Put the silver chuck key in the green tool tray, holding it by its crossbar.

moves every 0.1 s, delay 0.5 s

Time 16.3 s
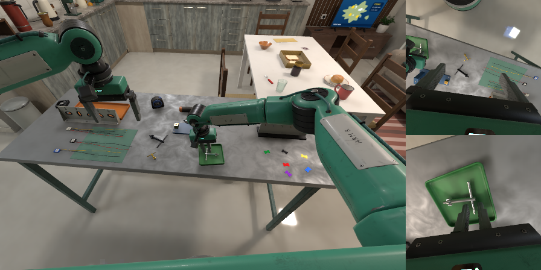C548 R503661369517599499402517508017e572570333 L435587342499600500400499494110e360545290

R501472499
R501487499
hold
hold
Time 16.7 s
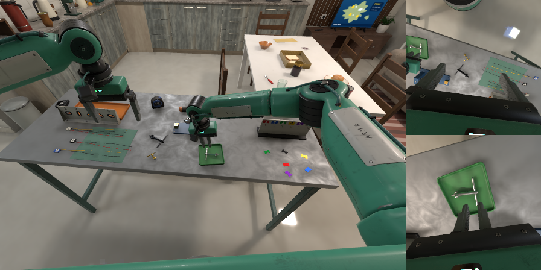C548 R503648369517599499402517508017e575563333 L435587342499600500400499494110e360545289

hold
hold
hold
hold
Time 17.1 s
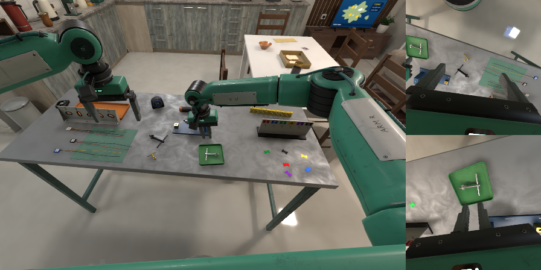C548 R503636369517599499402517508017e577557333 L435587342499600500400499494110e360545290

hold
hold
hold
hold
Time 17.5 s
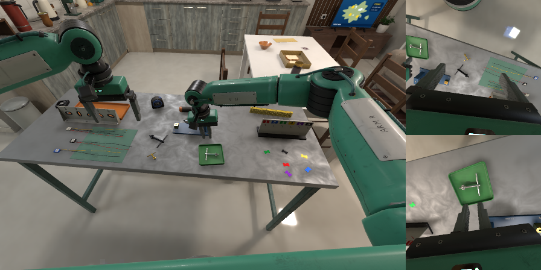C548 R503636369517599499402517508017e577557333 L435587342499600500400499494110e360545290

hold
hold
hold
hold
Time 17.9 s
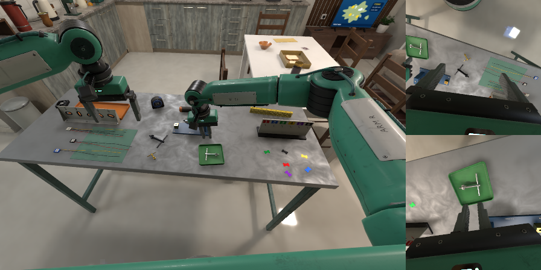C548 R503636369517599499402517508017e577557333 L435587342499600500400499494110e360545290

done
